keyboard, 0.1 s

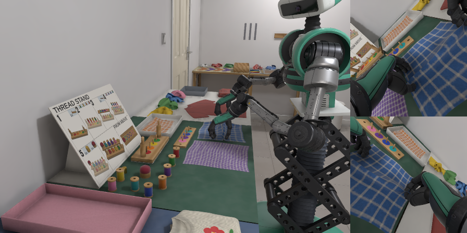R 264 451 1432, 0 100 -4, -100 1 9, 0, tips 16 43 122, 21 56 125, 4 56 124, -13 52 122, -28 54 109. L 222 480 1235, 1 100 4, 93 0 -37, 43, tips 15 -18 125, 21 -76 125, 4 -76 125, -12 -77 122, -28 -78 109. Base. Camera 496, 0 30 95, 100 -1 0

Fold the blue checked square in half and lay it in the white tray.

L> f1 thumb 1 2 0
